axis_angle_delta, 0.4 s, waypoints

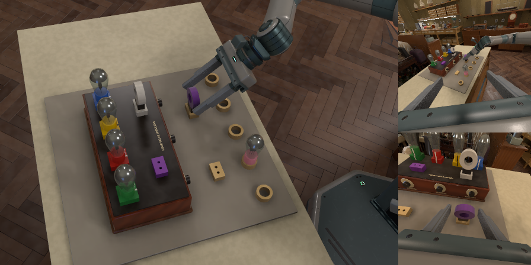R 635 -472 73, 75 -15 -65, -20 -98 0, 78. L 485 29 303, 29 -86 -42, -95 -32 0, 128. Camera 1045 123 949, -34 -46 -82, -86 51 8

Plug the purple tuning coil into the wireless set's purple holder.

right position: 0.0 0.0 -0.1; gripper: 3.8
left position: 0.1 0.0 0.0; rotation: -0.68 -0.73 0.02 0.1
